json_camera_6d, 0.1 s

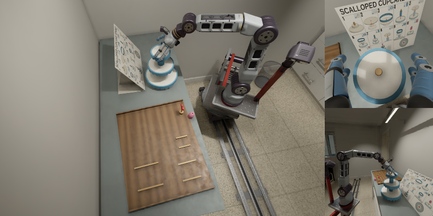R -25 -360 1054, -65 32 69, 12 -85 51, 126, tips 18 -81 143, 18 81 143, -18 81 143, -18 -81 143. Base. Camera 1001, -1 -50 -87
{"arm": {"position": [-0.025, -0.360, 1.054], "rotation": [-0.747, -0.414, -0.520, 0.119, -0.853, 0.508], "gripper": 0.126, "thumb": [0.018, -0.081, 0.143], "index": [0.018, 0.081, 0.143], "middle": [-0.018, 0.081, 0.143], "ring": [-0.018, -0.081, 0.143]}, "base": [0.000, 0.000, 0.000]}

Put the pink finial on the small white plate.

{"arm": {"position": [-0.016, -0.367, 1.041], "rotation": [-0.747, -0.414, -0.520, 0.120, -0.853, 0.508], "gripper": 0.126, "thumb": [0.018, -0.081, 0.143], "index": [0.018, 0.081, 0.143], "middle": [-0.018, 0.081, 0.143], "ring": [-0.018, -0.081, 0.143]}, "base": [0.000, 0.000, 0.000]}
